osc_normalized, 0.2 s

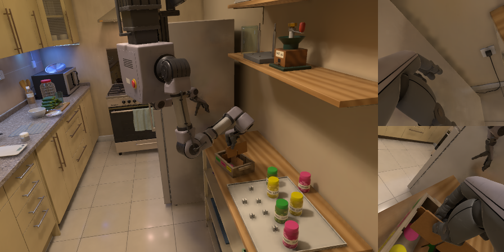R 376 -184 1016, 10 7 -99, 6 100 7, 0, tips 15 40 123, 21 52 125, 5 50 125, -12 43 56, -28 40 51. L 592 425 1005, 0 0 -100, -100 0 0, 96, tips 15 12 123, 26 -105 124, 5 -106 125, -16 -106 122, -40 -102 103. Base. Camera -487 -1196 1699, 47 80 -38, 85 -53 -6

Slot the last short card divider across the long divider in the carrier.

[0.007, 0.000, -0.033, 0.019, 0.000, 0.043, 1.00, 0.000, 0.000, 0.000, 0.000, 0.000, 0.000, 0.000, 0.000, 0.000, 0.000, 0.000, 0.000, 0.000, 0.000, 0.000, 0.000, 0.000, 0.000, 0.000, 0.000, 0.000, -1.00, 0.000, 0.000, 0.000, 0.000, 0.000, 0.000, 0.000, 0.000, 0.000, 0.000, 0.000, 0.000, 0.000, 0.000, 0.000, 0.000, 0.000, 0.000]
